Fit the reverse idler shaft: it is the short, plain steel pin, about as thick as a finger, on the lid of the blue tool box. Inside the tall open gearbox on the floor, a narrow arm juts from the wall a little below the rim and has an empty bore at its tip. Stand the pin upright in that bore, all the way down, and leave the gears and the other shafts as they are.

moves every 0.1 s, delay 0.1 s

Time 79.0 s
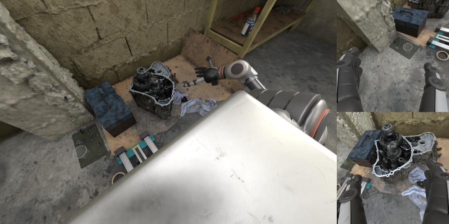C558 R536618380427556538553512584126t500425645i523574647m500574647r477574647e623606291 L324603226506560580592527472126t500576645i523426647m500426647r477426647e382530134

hold
Ri500503499r500503499
Ri500511495r500511495
Ri500517491r500517491
Ri500521487r500521487
Ri500517489r500517489
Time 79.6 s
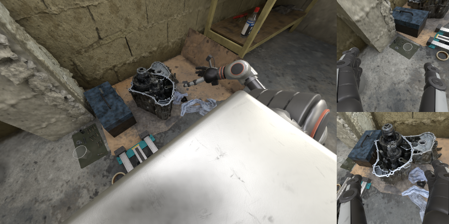C558 R536618380427556538553512584126t500425645i523589639m500574647r477589639e623606291 L324603226506560580592527472126t500576645i523426647m500426647r477426647e382530134

Ri500512492r500512492
Ri500508494r500508494
hold
Rt500501500
R492498499t500506500m500494500
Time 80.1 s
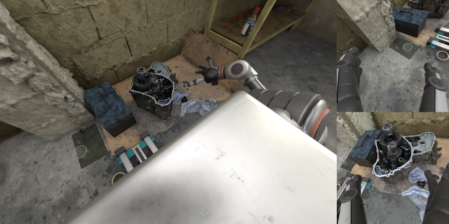C558 R536618380427556538553512584126t500424645i523602630m500574647r477602630e623606291 L324603226506560580592527472126t500576645i523426647m500426647r477426647e382530134

R480496497500499499500t500512500m500489500
R467494494t500511500m500489500
R457494492501499499500t500510499m500490499
R452495492501498499500t500508499m500489499
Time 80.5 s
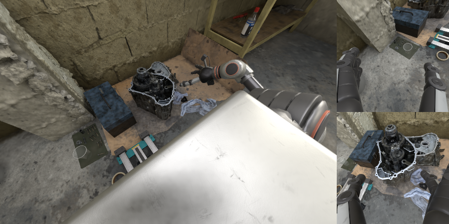C558 R525617378427557538552512584109t500435645i523603629m500562647r477603629e622606299 L324603226506560580592527472126t500576645i523426647m500426647r477426647e382530134

R450497492501498499500t500506500m500489500e483504535
R450500491501498498500t500506500m500488500e477509534
R450502491t500506500m500487497e471512532
R450504491500498499500t500508500m500488493e465516528
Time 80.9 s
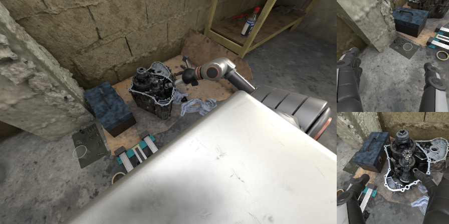C558 R503616374427558537551509586089t500442645i523603629m500549647r477603629e612609314 L324603226506560580592527472126t500576645i523426647m500426647r477426647e382530134

R450507491500498499500t500508500m500487487e460520524
R451510491500498498500t500509500m500488487e457521519
R452512491501498498500t500509497m500489491e455521513
R452514492501498499500t500510493m500490496e455521508
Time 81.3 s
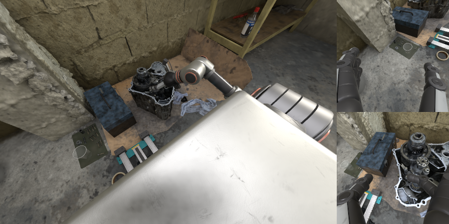C558 R481620370428560535549507587063t500451645i523603629m500532633r477603629e593618322 L325603226506560580592527472126t500576645i523426647m500426647r477426647e382530134

R453517492500498499500t500510490m500492499e455519505
R454519492500499498500t500510487e456517502
R454521491501499498500t500511489e458515499
R455523491501498499500t500509493e460513496
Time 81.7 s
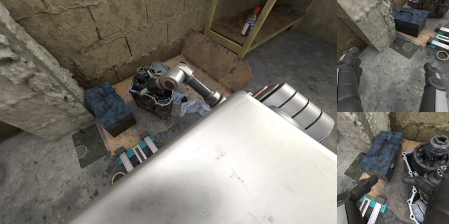C558 R463626367428561534547506588043t500463636i523603629m500523631r477603629e578624324 L324603226506560580592527472126t500576645i523426647m500426647r477426647e382530134

R456524492501498499500t500508497e462511494
R457525493t500506500e463509494
R458527493500499499500t500505501e464508493
R460529492501498498500e465507492
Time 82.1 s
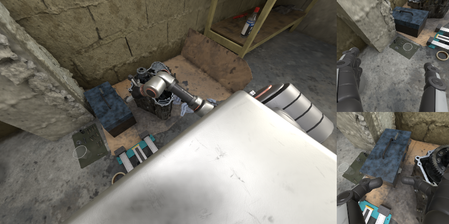C558 R443637364429562533545504589032t500473629i523603629m500522631r477603629e561629322 L324603226506560580592527472126t500576645i523426647m500426647r477426647e382530134

R460530493501498498500t500502500
R461532493
R462533493501499499500
R466529494501498498500
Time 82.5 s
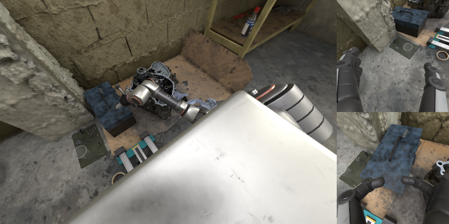C558 R423651360430563532543502590029t500476629i523603629m500522631r477603629e542631318 L324603226506560580592527472126t500576645i523426647m500426647r477426647e382530134

R473525495
R481519496
R486515497500500500500e486500493
R492509499
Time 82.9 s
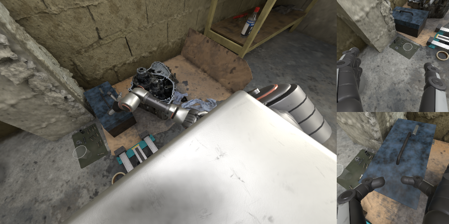C558 R412661358430564531541500591029t500476629i523603629m500522631r477603629e533630316 L324603226506560580592527472126t500576645i523426647m500426647r477426647e382530134

hold
R500501499
hold
R500500500
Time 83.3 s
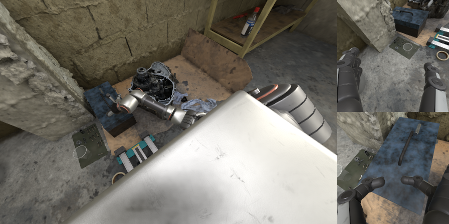C558 R411663357430564532541500591029t500476629i523603629m500522631r477603629e532630316 L324603226506560580592527472126t500576645i523426647m500426647r477426647e382530134

B503500500
B512500500
B525500500
B537500500
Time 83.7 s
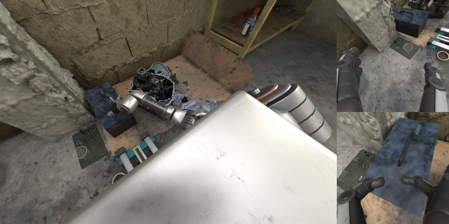C558 R411662358430564532541500591029t500476629i523603629m500522631r477603629e531630317 L324603226506560580592527473126t500576645i523426647m500426647r477426647e380530136

B546500499
B554500499
B559500499
B563500500
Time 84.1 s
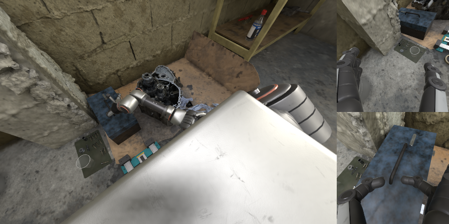C558 R411663357430564532541500591029t500476629i523603629m500522631r477603629e530630318 L324603226506560580592527472126t500576645i523426647m500426647r477426647e379530137

B563500500
B562500500
B558500499
B551500499
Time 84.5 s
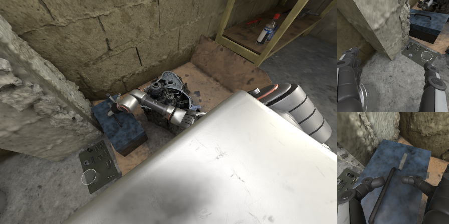C558 R411663357430564531541500591029t500476629i523603629m500522631r477603629e530630318 L324603226506560580592527472126t500576645i523426647m500426647r477426647e380530137

B542500500
B533500500
B522500500
B510500500
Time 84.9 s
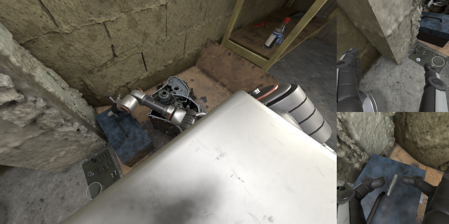C558 R411663357430564531541500591029t500476629i523603629m500522631r477603629e532630316 L325603226506560580592527472126t500576645i523426647m500426647r477426647e381530135

hold
hold
hold
hold
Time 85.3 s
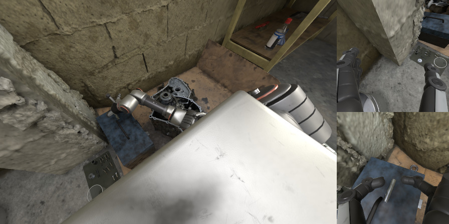C558 R411663357430564531541500591029t500476629i523603629m500522631r477603629e532630316 L324603226506560580592527472126t500576645i523426647m500426647r477426647e382530134

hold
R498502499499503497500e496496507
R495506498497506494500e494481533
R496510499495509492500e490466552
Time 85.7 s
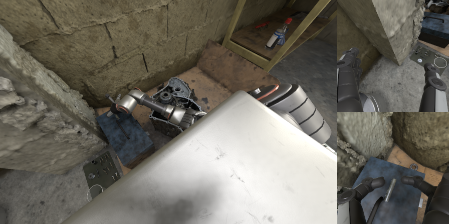C558 R410664357434567533545500589029t500476629i523603629m500522631r477603629e531627322 L324603226506560580592527472126t500576645i523426647m500426647r477426647e382530134

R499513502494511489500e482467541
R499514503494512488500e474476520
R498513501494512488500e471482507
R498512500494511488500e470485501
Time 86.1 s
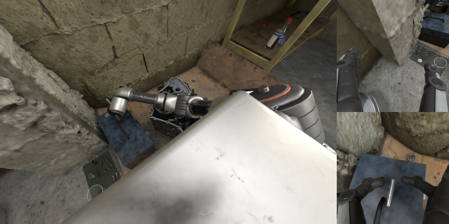C558 R409670358453580538560499580029t500476629i523603629m500522631r477603629e521616333 L324603226506560580592527472126t500576645i523426647m500426647r477426647e382530134

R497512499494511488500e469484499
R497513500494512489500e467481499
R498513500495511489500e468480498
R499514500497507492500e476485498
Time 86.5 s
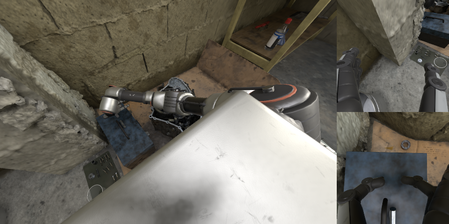C558 R409676357473589537573494568029t500476629i523603629m500522631r477603629e507608332 L324603226506560580592527472126t500576645i523426647m500426647r477426647e382530134

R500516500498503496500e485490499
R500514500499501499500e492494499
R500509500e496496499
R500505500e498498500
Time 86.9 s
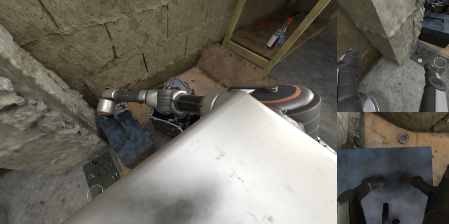C558 R409682357477590536575492566029t500476629i523603629m500522631r477603629e502605331 L325603226506560580592527472126t500576645i523426647m500426647r477426647e382530134

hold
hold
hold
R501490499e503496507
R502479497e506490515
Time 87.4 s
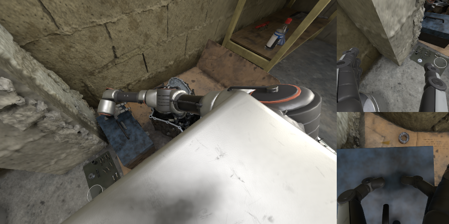C558 R409682357477590536574492566028t500476629i523603629m500522631r477603629e503604333 L324603226506560580592527472126t500576645i523426647m500426647r477426647e382530134

R505472489e509486520
R511471480e512484523
R517477472e513487520
R521485467
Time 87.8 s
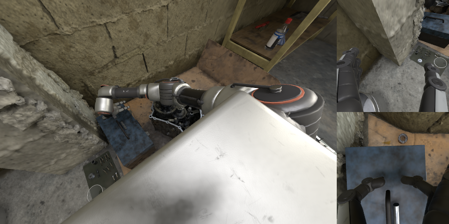C558 R412670351476590537574492566028t500476629i523603629m500522631r477603629e508598342 L324603226506560580592527472126t500576645i523426647m500426647r477426647e382530134

R522491465
R523496464
R524500465
R524505465
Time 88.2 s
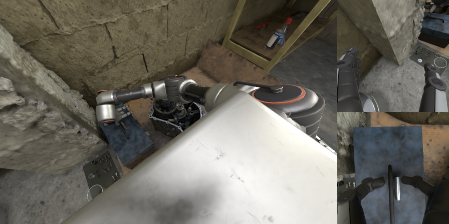C558 R422667336476590537574492566028t500476629i523603629m500522631r477603629e514601344 L324603226506560580592527472126t500576645i523426647m500426647r477426647e382530134

R522513468
R519519472e503505497
R512522482e499503498
R505522492e499506495
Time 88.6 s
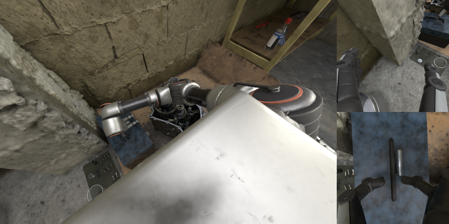C558 R431672324477590537574492566028t500476629i523603629m500522631r477603629e516603343 L324603226506560580592527472126t500576645i523426647m500426647r477426647e382530134

R502519497
R500513499
R500510500
R500507501e497497501
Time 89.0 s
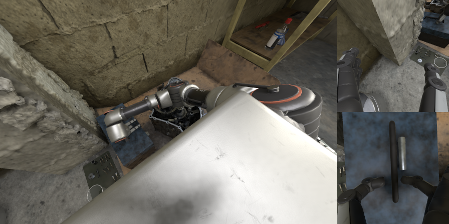C558 R432680322477590536574492566028t500476629i523603629m500522631r477603629e516606340 L324603226506560580592527472126t500576645i523426647m500426647r477426647e382530134

R500504501
hold
hold
hold
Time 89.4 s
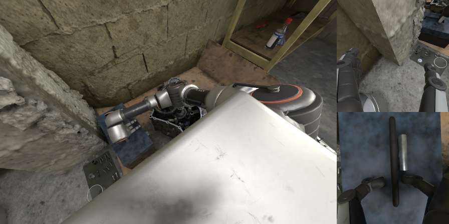C558 R432682322477590536574492566028t500476629i523603629m500522631r477603629e515605341 L324603226506560580592527472126t500576645i523426647m500426647r477426647e382530134

R497499502
R494500505
R493500506
R493500507
R492500509
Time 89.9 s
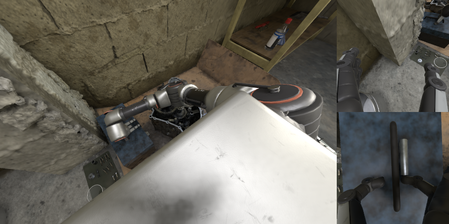C558 R430682324477590536574492566028t500476629i523603629m500522631r477603629e514604340 L324603226506560580592527472126t500576645i523426647m500426647r477426647e382530134

R491500512
R490500514
R489500515
R489500515
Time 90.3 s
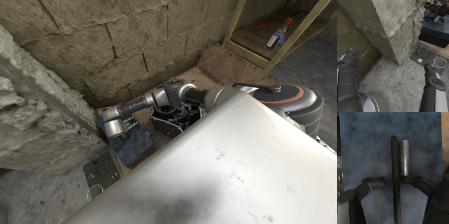C558 R426682329477590536574492566028t500476629i523603629m500522631r477603629e512603340 L324603226506560580592527472126t500576645i523426647m500426647r477426647e382530134

R489499515
R489499513
R491500512
R493500510
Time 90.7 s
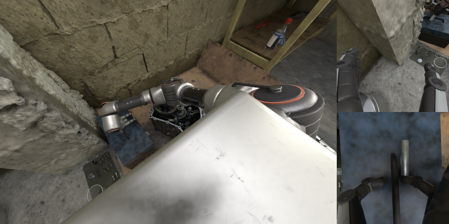C558 R421682335477590536574492566028t500476629i523603629m500522631r477603629e509601340 L324603226506560580592527472126t500576645i523426647m500426647r477426647e382530134

R495500507
R497500504
R498499503
R499494501
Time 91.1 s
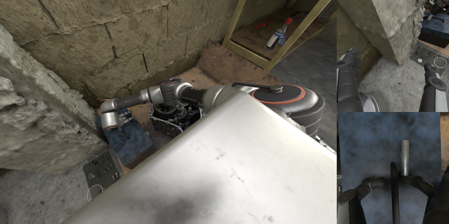C558 R419682339477590536574492566028t500476629i523603629m500522631r477603629e508601340 L324603226506560580592527472126t500576645i523426647m500426647r477426647e382530134

R500488499
R500478503500500501500
R498471510501500503500
R495475520502500506500
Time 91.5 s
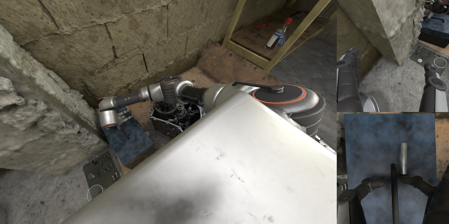C558 R418674340476590537574493566028t500476629i523603629m500522631r477603629e509597344 L324603226506560580592527472126t500576645i523426647m500426647r477426647e382530134

R491483527503500507500
R491492527503501507500
R492497522502500506500
R495500516501500504500
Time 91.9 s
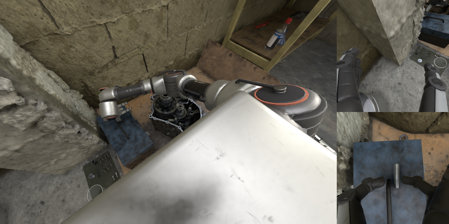C558 R415668351467586540575498566028t500476629i523603629m500522631r477603629e512594347 L324603226506560580592527472126t500576645i523426647m500426647r477426647e382530134

R497502511501500503500
R498502506
hold
hold
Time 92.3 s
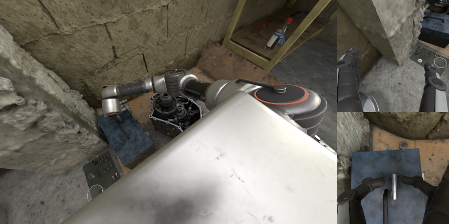C558 R413668355464584541575500566028t500476629i523603629m500522631r477603629e512594347 L324603226506560580592527472126t500576645i523426647m500426647r477426647e382530134

R500500500
R500501500
R501507500499501497500
R501513501498503494500
R501520502497504492500
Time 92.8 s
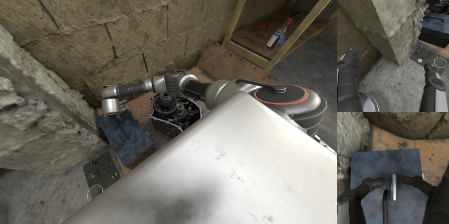C558 R413671355467585540576498565028t500476629i523603629m500522631r477603629e510595345 L324603226506560580592527472126t500576645i523426647m500426647r477426647e382530134

R500523501496504491500
R500521500497504493500
R500517499499502496500
R500512500
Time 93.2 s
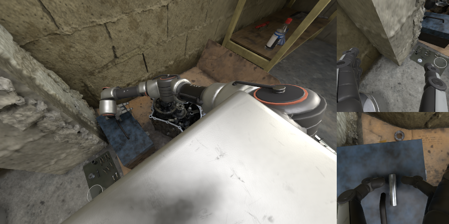C558 R414680355479590538579493561028t500476629i523603629m500522631r477603629e503597339 L325603226506560580592527472126t500576645i523426647m500426647r477426647e382530134

R500507500
R500503500
hold
hold
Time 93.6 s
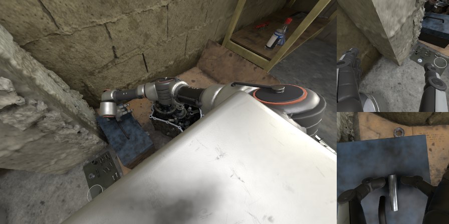C558 R413682355480590538579492561028t500477628i523603629m500522631r477603629e502597338 L324603226506560580592527472126t500576645i523426647m500426647r477426647e382530134

R501502500t500503501m500495500
hold
Rt500503501m500495500
Rt500503501m500495500
Rm500495500
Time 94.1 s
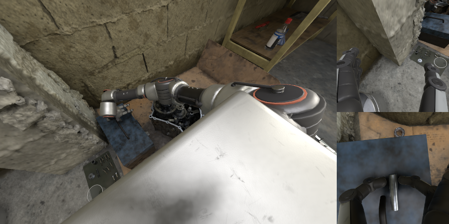C558 R413682355479590538579493561020t500479629i523603629m500517631r477603629e502597338 L324603226506560580592527472126t500576645i523426647m500426647r477426647e382530134

Rt500503500m500495499
Rt500503500m500495500
Rt500504500m500495500
Rt500499500m500499499
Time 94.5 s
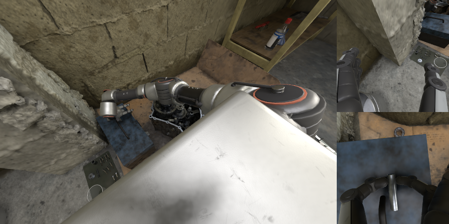C558 R413682355480590538579492561013t500482629i523603629m500512631r477603629e502598338 L324603226506560580592527472126t500576645i523426647m500426647r477426647e382530134

Rt500505497i500498501m500489493r500498501
Rt500512493i500496504m500479485r500496504
Rt500517489i500494505m500474479r500494505
Rt500517490i500494505m500476482r500494505
Rt500518489i500494505m500474481r500494505
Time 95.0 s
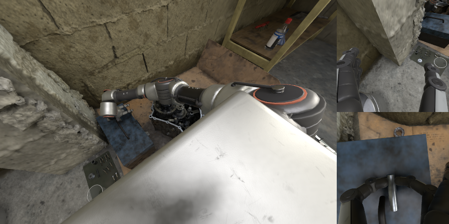C558 R414682355480590538579492561010t500483628i523598633m500510629r477598633e502598338 L324603226506560580592527472126t500576645i523426647m500426647r477426647e382530134

Ri500494505r500494505
Ri500493505r500493505
hold
R500499500
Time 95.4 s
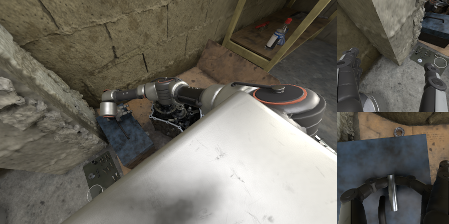C558 R414682355480590538579492561009t500483628i523591639m500510630r477591639e502598338 L324603226506560580592527472126t500576645i523426647m500426647r477426647e382530134

R500496500i500497502r500497502
R500492501t500516490i500497502m500475481r500497502
R501489502t500513493i500496502m500480486r500496503
R501486502t500509495i500496502m500485490r500496502
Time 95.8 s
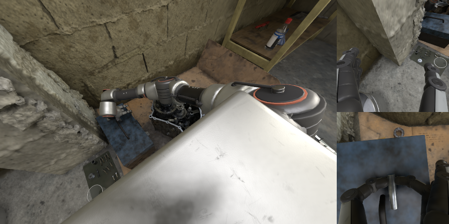C558 R414680355480590538579492561009t500483628i523587641m500510630r477587641e503596340 L324603226506560580592527472126t500576645i523426647m500426647r477426647e382530134

R500483501t500508496m500487492r500499500
R500478501i500497501r500502499
R501475502i500497501
R500480501
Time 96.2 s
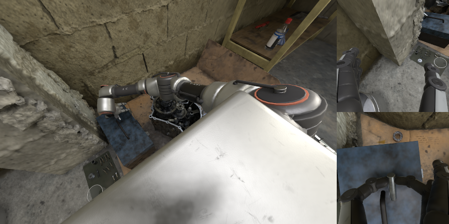C558 R414671356480590538579492561009t500483628i523582643m500510630r477583644e505592344 L324603226506560580592527472126t500576645i523426647m500426647r477426647e382530134

R500490500t500509495i500496501m500486491r500504497
Rt500511494i500496501m500483489r500503498
Rt500513492m500480486
Rt500515491m500478484
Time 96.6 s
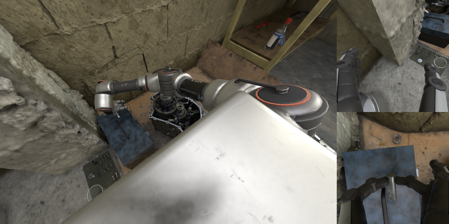C558 R414668356480590538579492561009t500483628i523578645m500510630r477585642e505591345 L324603226506560580592527472126t500576645i523426647m500426647r477426647e382530134

Rt500517489m500475480e502506497
Rt500518488i500501500m500474479e503511495
R499500500e504512494
R500495500m500473479e504509496
